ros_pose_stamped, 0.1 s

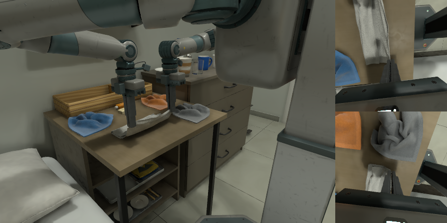R 431 -50 823, -5 0 -100, -100 -7 5, 4. L 411 186 836, -5 0 -100, -100 -7 5, 2. Base. Camera -176 597 1160, 65 -67 -37, -72 -70 -1
right_pose: {position: {x: 0.4312, y: -0.0495, z: 0.8228}, orientation: {x: 0.731, y: -0.682, z: -0.019, w: 0.017}}
right_gripper: {position: 0.0036}
left_pose: {position: {x: 0.4109, y: 0.1865, z: 0.8359}, orientation: {x: 0.731, y: -0.682, z: -0.017, w: 0.018}}
left_gripper: {position: 0.0019}
base: {forward: 0.0000, left: 0.0000, turn_left: 0.000}

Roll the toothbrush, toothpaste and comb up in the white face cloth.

right_pose: {position: {x: 0.4583, y: -0.0495, z: 0.8407}, orientation: {x: 0.722, y: -0.690, z: -0.035, w: 0.037}}
right_gripper: {position: 0.0049}
left_pose: {position: {x: 0.4461, y: 0.1867, z: 0.8593}, orientation: {x: 0.722, y: -0.690, z: -0.036, w: 0.036}}
left_gripper: {position: 0.0044}
base: {forward: -0.0001, left: -0.0002, turn_left: 0.000}
